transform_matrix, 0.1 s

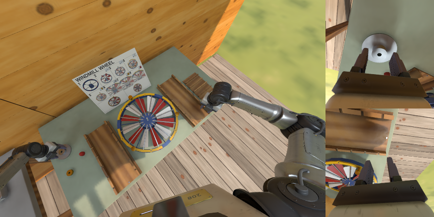R 384 -321 194, 0 0 -100, -76 -66 -1, 37. L 390 624 34, 0 -1 -100, 70 -71 1, 55. Base. Head -15 69. Camera 214 -14 800, 35 -9 -93, -26 -97 0
right matrix: 0.655 -0.755 0.004 0.384 -0.755 -0.655 0.005 -0.321 -0.001 -0.006 -1.000 0.194; gripper: 0.037
left matrix: 0.714 0.700 0.000 0.390 0.700 -0.714 -0.008 0.624 -0.006 0.005 -1.000 0.034; gripper: 0.055
base: 0.000 0.000 0.000
head: -0.260 1.199

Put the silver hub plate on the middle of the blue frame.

right matrix: 0.655 -0.755 0.004 0.384 -0.755 -0.655 0.004 -0.321 -0.001 -0.006 -1.000 0.194
left matrix: 0.711 0.703 -0.006 0.389 0.703 -0.711 0.004 0.623 -0.002 -0.007 -1.000 0.017
